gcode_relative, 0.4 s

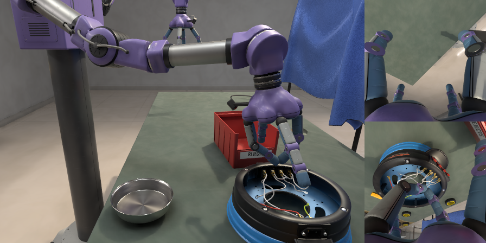R 796 -457 868, 22 -8 -97, 97 13 21, 0, tips 0 -7 175, 138 0 165, 0 7 173, -138 0 165. L 444 406 1091, 0 0 -100, 0 -100 0, 195, tips 0 110 179, 110 0 179, 0 -110 179, -110 0 179. Camera 632 -1030 1152, -12 94 -32, 99 13 0

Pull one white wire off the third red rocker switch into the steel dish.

T1 G91 G1 X-0.6 Y0.5 Z-2.5 A-0.1 B0.0 C0.0 S8.6
T1 M100 (thumb) 0.0 -15.5 8.3
T1 M100 (index) -0.8 0.0 0.5
T1 M100 (middle) 0.0 21.1 13.0
T1 M100 (ring) 0.8 0.0 0.5
